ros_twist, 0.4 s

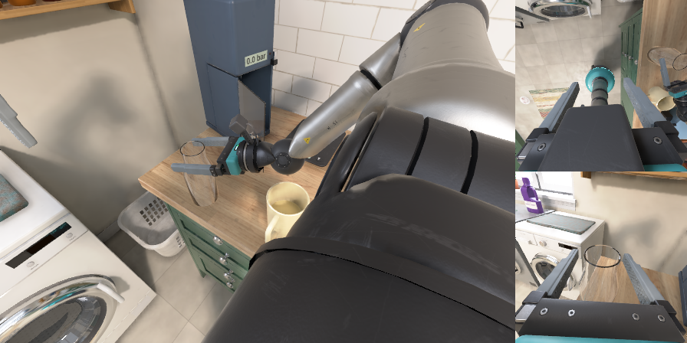R 395 -302 1055, 94 28 -21, 29 -96 0, 80. L 398 -50 1233, 0 0 -100, 0 -100 0, 80. Camera 54 -68 1389, 38 -59 -71, -84 -55 0

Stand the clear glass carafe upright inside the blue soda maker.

right_twist: {linear: {x: 0.001, y: -0.001, z: -0.002}, angular: {x: 0.00, y: 0.00, z: 0.00}}
right_gripper: {position: 0.040}
left_twist: {linear: {x: 0.000, y: 0.000, z: 0.000}, angular: {x: 0.00, y: 0.00, z: 0.00}}
left_gripper: {position: 0.080}
